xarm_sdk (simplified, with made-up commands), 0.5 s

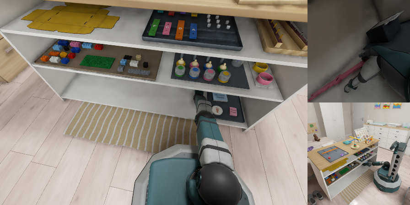R 883 -102 96, 85 46 -26, 47 -88 -2, 96, tips 15 -12 123, 21 106 124, 4 107 125. Base. Head 5 55. Camera 12 179 953, 57 5 -82, 9 -100 0
arm.set_servo_cartesian([882.9, -101.7, 95.8, -176.2, -75.1, 24.6])
arm.set_gripper_position(850)
arm.move_thumb(15.2, -12.1, 123.1)
arm.move_index(21.3, 105.8, 124.2)
arm.move_middle(4.2, 106.7, 125.0)
base.move(0.0, 0.0, 0.0)
head.move(5.1, 55.0)

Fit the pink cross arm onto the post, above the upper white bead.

arm.set_servo_cartesian([882.9, -101.8, 95.3, -175.3, -75.1, 23.7])
arm.move_thumb(15.2, -12.0, 122.7)
arm.move_index(21.3, 106.2, 123.6)
arm.move_middle(3.2, 105.2, 125.6)
base.move(-14.7, 0.0, 0.4)
